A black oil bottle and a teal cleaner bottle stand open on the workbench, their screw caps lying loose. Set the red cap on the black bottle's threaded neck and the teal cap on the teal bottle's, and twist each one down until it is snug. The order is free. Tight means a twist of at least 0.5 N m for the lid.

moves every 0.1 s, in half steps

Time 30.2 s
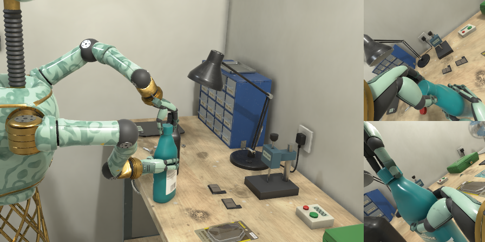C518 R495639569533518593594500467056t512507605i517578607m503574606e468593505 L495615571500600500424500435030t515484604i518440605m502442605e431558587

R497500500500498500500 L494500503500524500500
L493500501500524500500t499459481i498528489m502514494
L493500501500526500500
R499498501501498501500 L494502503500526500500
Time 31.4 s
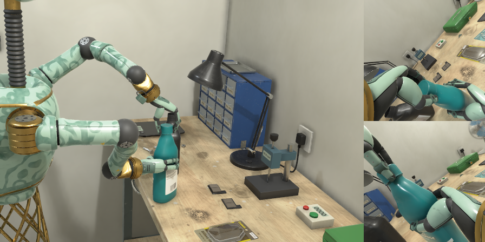C518 R495639569533518593594500466056t512508605i517577607m504575606e468593505 L495615571501600500404501471030t517483604i516440605m502442605e427558597

L496500499
Lt492459481
hold
hold
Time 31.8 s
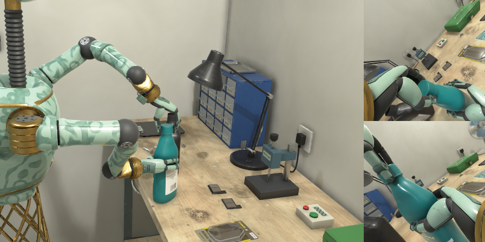C518 R495639569533518593594500466056t512508605i517577607m504575606e468593505 L495615571501600500405501470031t515484604i516439605m502441605e427558597

L494500500500510500500
L496500499500518500500
L496500499500520500500
L496500499500522500500
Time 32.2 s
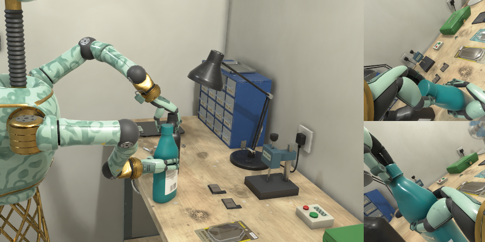C518 R495639569533518592594500466056t513508605i517578607m503575606e468593505 L495615571501600500402501480030t512483604i516439605m502441605e426559599

L496500499500522500500
L494500497500520500500
L493500499501514499500
Lt495460482
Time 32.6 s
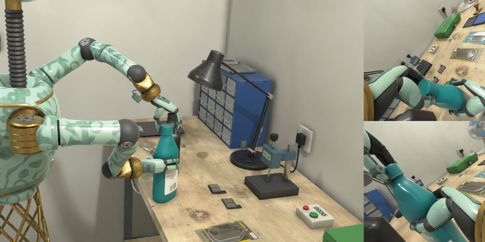C518 R495639570534518592594500466056t513508605i517578607m503576606e468593505 L495615571501600500401501490030t512483604i516439605m502442605e426560601

L494500497500504500500
hold
L496500499500506500500
L494500500500516500500
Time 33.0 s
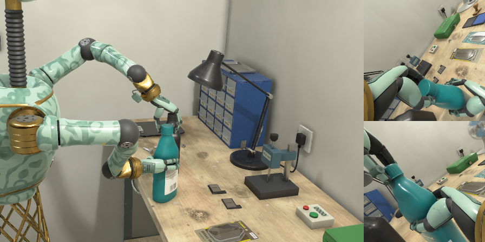C518 R495639569534518592594500466056t513508605i517578607m503576606e468593505 L495615571501600500400501491030t512483604i516439605m502442605e426560601

L494500500500524500500
L493500501500528500500
L492500500500528500500
R499496499500498500500 Lt508469486i499533486m501511497
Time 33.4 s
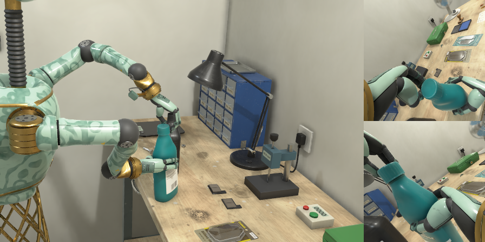C518 R494639570532518593595500467056t511507604i517577608m504575606e469592505 L495614572502600500400502509000t500455593i517452602m504452601e425562605

L494502497501506501500t516484493i499525489m500508499
Lt515488495i499518491m500510497
Rt510528496m498488499 Lt514486493i499515492m500514495
L499502496500500500500i499515492m501516493
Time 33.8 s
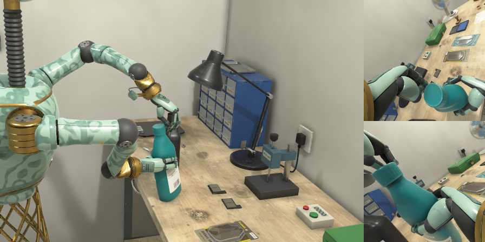C518 R494638570532518593595499468057t509506604i518576608m505575606e468592505 L495615572501600500401501511000t509448592i517462600m502451604e425563605

R504502496 Lt508490495m502516493
Lt506491495i499516491
Rt511528496 Lt506490495i499516491m502507498
hold
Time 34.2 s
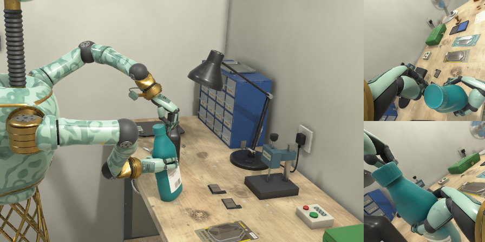C518 R494639570532518593595498467057t509507604i518576608m505576606e468593505 L495615572502600500401502511000t511447593i517463601m502461601e425563605

Lt504501501i499507497m501499501
Lt502525510i501485504m500483504
Lt499542511i502470504m500473504
Lt499544510i501467502m500471502
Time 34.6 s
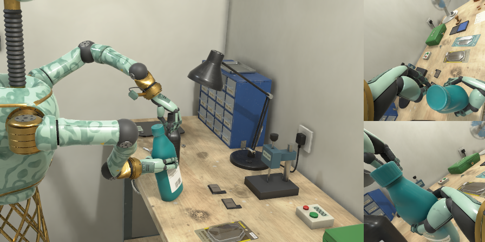C518 R494639569532518593595498467057t509507604i518576608m505576606e468593505 L495614572502600500401501511010t511465602i520444605m502442606e425563605

Rt512528496m497487498 Lt502549504i500475500m501480500
Lt504538498i498489499
Lt506527495i498496500m501496500
Rt504524496i500494501m501486499 Lt502501499
